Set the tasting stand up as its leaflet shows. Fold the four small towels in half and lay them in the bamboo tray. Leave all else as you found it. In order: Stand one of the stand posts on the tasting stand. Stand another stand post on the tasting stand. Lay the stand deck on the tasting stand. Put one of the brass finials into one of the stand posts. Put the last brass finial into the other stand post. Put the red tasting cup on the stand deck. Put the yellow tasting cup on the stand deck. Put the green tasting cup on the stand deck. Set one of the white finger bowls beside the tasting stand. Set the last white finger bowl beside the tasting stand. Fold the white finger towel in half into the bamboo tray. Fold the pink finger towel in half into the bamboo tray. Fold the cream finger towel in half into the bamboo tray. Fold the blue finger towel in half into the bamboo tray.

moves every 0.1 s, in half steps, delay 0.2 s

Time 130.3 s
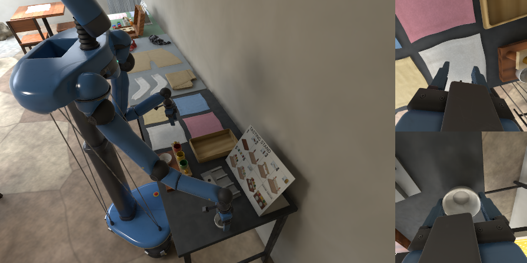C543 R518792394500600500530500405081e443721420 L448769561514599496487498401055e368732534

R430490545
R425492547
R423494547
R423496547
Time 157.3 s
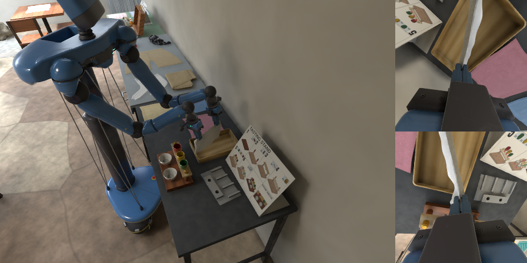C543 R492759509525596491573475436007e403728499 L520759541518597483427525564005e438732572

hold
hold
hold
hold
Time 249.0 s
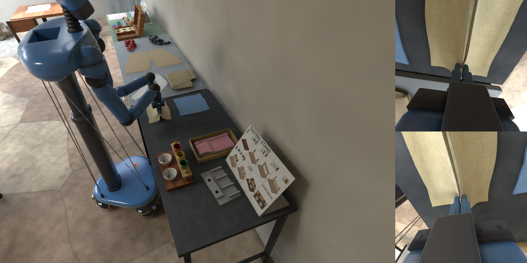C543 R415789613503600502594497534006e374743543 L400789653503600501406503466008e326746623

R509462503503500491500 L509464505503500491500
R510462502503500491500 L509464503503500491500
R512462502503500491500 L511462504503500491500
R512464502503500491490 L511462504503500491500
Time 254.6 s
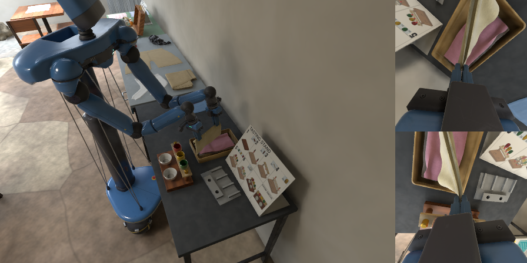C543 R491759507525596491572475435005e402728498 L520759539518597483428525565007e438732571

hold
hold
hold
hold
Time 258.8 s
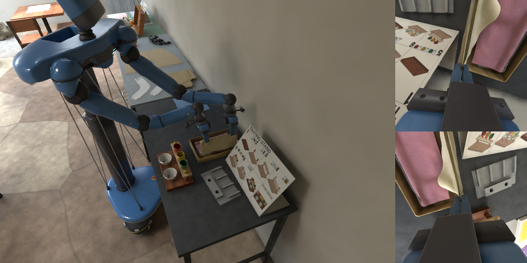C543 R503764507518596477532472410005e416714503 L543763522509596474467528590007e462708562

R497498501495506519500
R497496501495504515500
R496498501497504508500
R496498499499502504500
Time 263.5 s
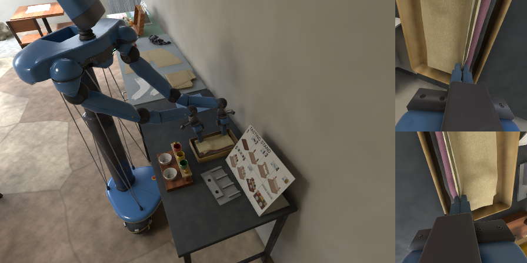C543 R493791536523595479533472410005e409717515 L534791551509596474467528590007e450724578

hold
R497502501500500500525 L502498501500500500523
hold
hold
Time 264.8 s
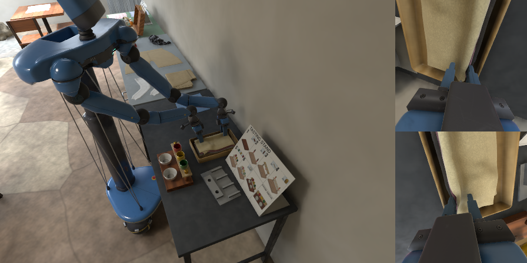C543 R493790537524595480533473410030e409717515 L534790551509596474467528590030e450725578

R498476506503500499500 L496476505502500501500
R498474506 L497474508
R499470504503500499500 L498470506502500501500
R499466504504500499500 L499466504504500501500
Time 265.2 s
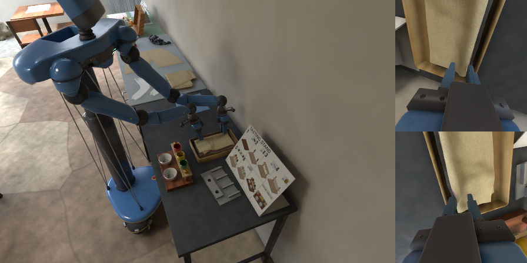C543 R493785538524595481532474409030e407719515 L534785553509596475467526591030e449725578

R499460504504498499500 L499460502
R499456502505498498500 L499454502504500501500
R499460502505500498500 L497458501
R497468501504500499500 L497466501503502503500
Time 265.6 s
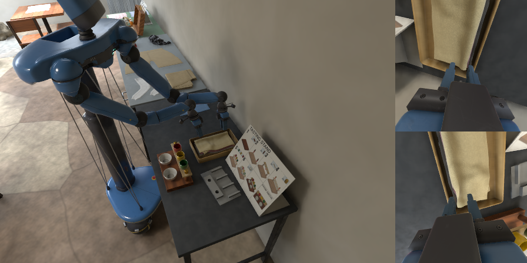C543 R493776539526595485533476409030e405721514 L533777553509597478467524591030e449725578

R499478502 L499480502
L502492501502500501500
R502496501
hold
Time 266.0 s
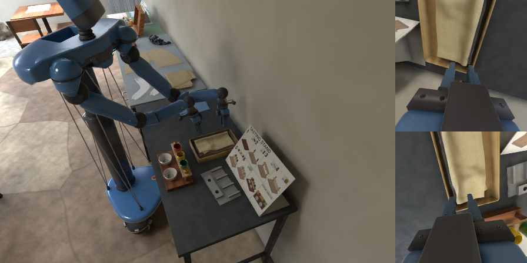C543 R492772539526596487533478408030e405722513 L533772554507598480467522592030e451724577

hold
R498500499
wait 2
R500498494499496502503 L496498499500496500503
R502498484501492504509 L491496495502490501509
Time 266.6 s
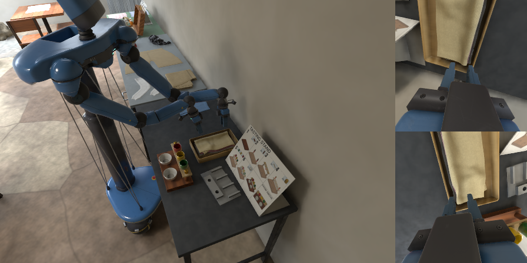C543 R492772539526596487533478408030e405722513 L533772554507598480467522592030e451724577

R500496470500484506500 L486496491502482501500
R500494460499478508516 L483496489503476503517
R502494454498476510500 L479494488505474504500
R503494452500474513507 L480492486506472502506
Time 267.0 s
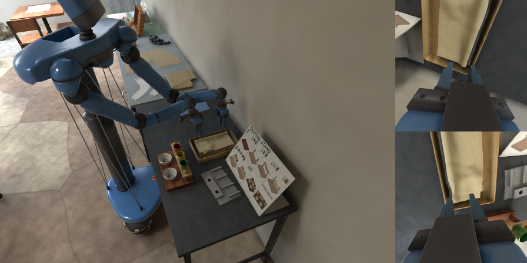C543 R493771533523597489545480413046e405722510 L531771552509598482455520587047e448726576

R503492452500474513500 L479494488504472501500
R503492456498476510503 L483494489503476503503
R501494468499482508500 L486496493503482503500
R499496480500490506500 L491498495502488501500
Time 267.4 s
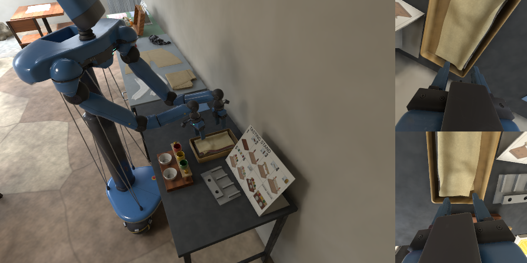C543 R493769522516598492562484424056e408722505 L526769549510599487438516577056e444728574

R500498489499496502500 L494498498
L498498499
hold
hold
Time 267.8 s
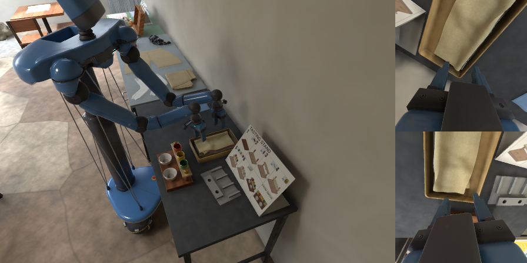C543 R493769519514599493566485427056e409721503 L525769548510599489434515573056e443729573

hold
B500501505
B500501514
B500502523
B501503532
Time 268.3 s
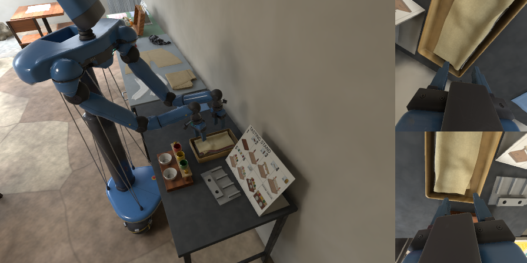C543 R494769522514599493568485428056e410721505 L525769552511599489432515572056e443729575

B501504542
B501505550
R499500502 B501506556
B501506563
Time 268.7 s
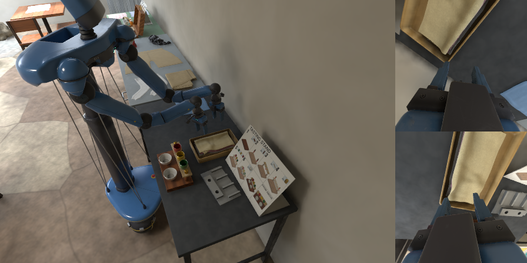C543 R497769542515599495576485437056e415721514 L524769575512599491424515563056e439729588

B501506569
B502507573
B502507575
B501507577
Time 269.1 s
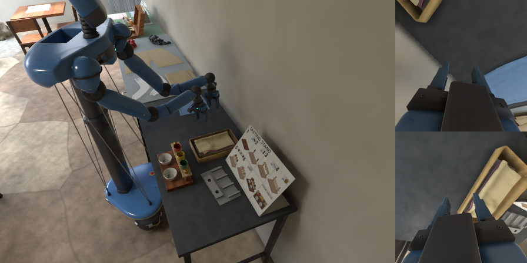C543 R495769575516599498588485454056e422721530 L515769613514599493412515546056e430729608

B501508578
B501508578
B501507575
B501507572
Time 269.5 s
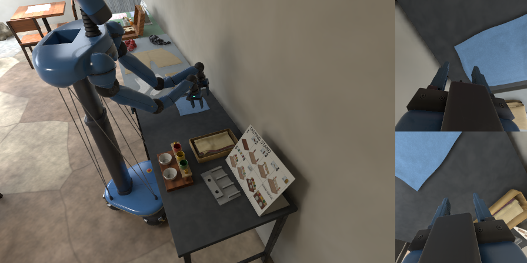C543 R486769612516599502596485477056e425721551 L496769654515599496404515523056e414729628

B501506568
B501506563
B501505556
B501505549
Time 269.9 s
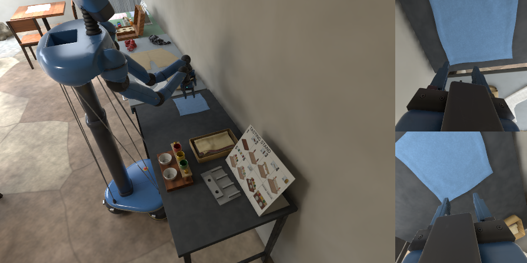C543 R470769641515599505599485498056e423721568 L470769684515599500401515502056e396729642

B501504541
B501503531
B501502522
B501501513
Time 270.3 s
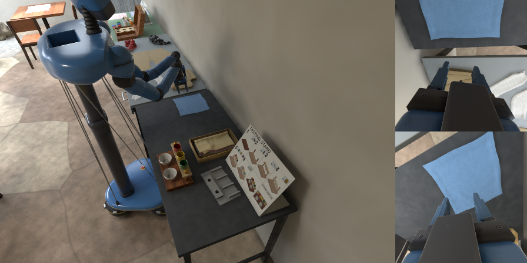C543 R457769657514599507598485511056e421721579 L452769700515599502402515489056e384729648

hold
hold
hold
hold
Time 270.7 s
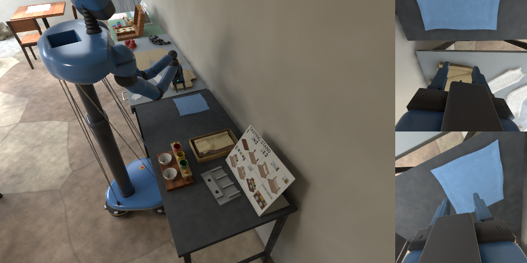C543 R455769660514599507598485513056e420722581 L449769702515599502402515487056e382729649

hold
hold
hold
R507504492499498502500 L505504493499498502500
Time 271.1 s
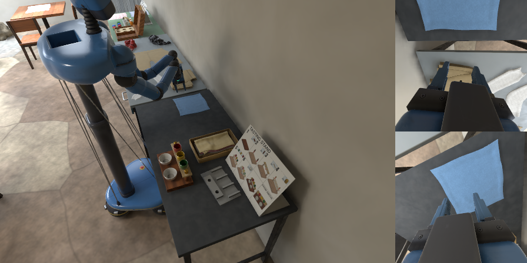C543 R455769660514599507598485513056e420722581 L449769702515599502402515487056e382729649

R516510485499496502500 L513510483499496502500
R530518475497494503500 L521518472499494504500
R541526468496492505500 L526526463499492508500
R546530461495490507500 L530530458499490508500
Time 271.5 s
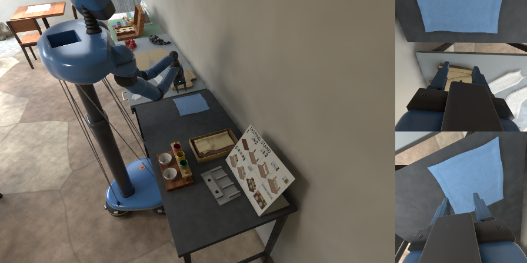C543 R459772657512599506598487516056e422722579 L452772699513599502402513484056e384729648

R547532460495488507500 L533532457497488508500
R549530460497488508500 L533530457497488508500
R549530460495490507500 L533528457500490506500
R547530460495490507500 L531530456500490506500
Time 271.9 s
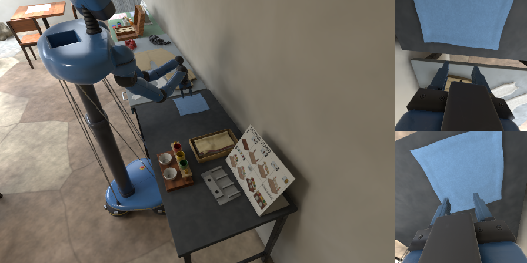C543 R469779648506600504597493525056e428723575 L459779690507600501403507476056e389727645

R544530461495490507500 L530532458497490508500
R540532466496492505500 L526532463498490506500
R532532476497494503500 L521532472499492504500
R518534485499496502500 L511534483
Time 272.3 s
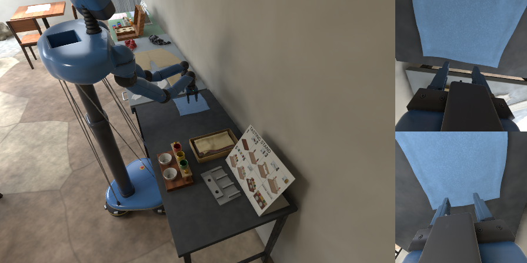C543 R479786640501600501595499532056e434722573 L466786681501600500405501468056e395724642

R505536493 L504534495
R499534497 L498534499500500500500
R499526502 L498526499
R499514502 L500514500
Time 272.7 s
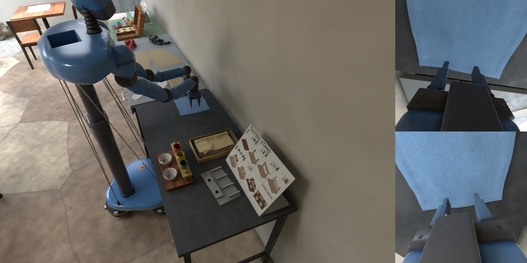C543 R482794638500600500594500533056e436721573 L467794678500600500406500466056e397722642

R500506500 L502506501
hold
hold
hold
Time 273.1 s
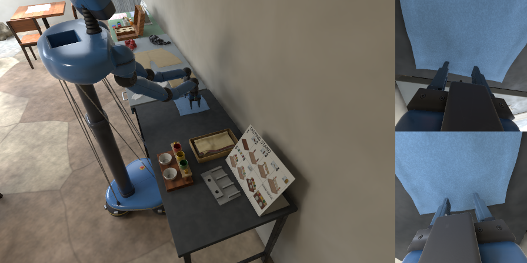C543 R482796638500600500594500533056e436720574 L468796678500600500406500467056e398722642

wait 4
R499498502
hold
hold
hold
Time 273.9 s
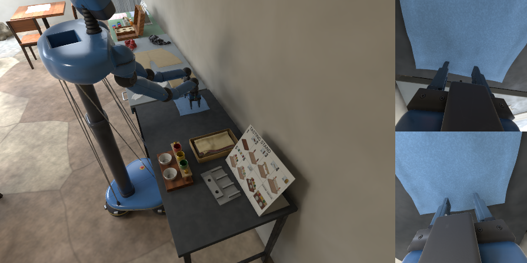C543 R482796638500600500594500533056e436720574 L468796678500600500406500467056e398722642

R498502499 L498502499
R499506497 L499506497
R499512497 L499512497
R501516498 L501514498
R501514498 L501514498
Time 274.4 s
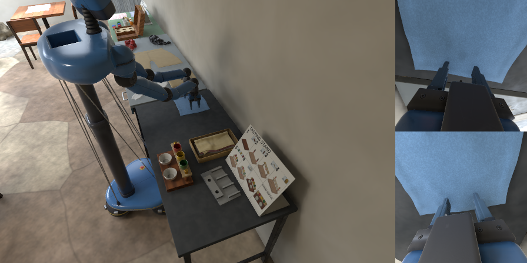C543 R482798638500600500594500533056e437720574 L467798678500600500406500467056e398722642

R501512498 L501512498
R500510500 L500510500
R500506500 L498508499
R500506500 L498506499
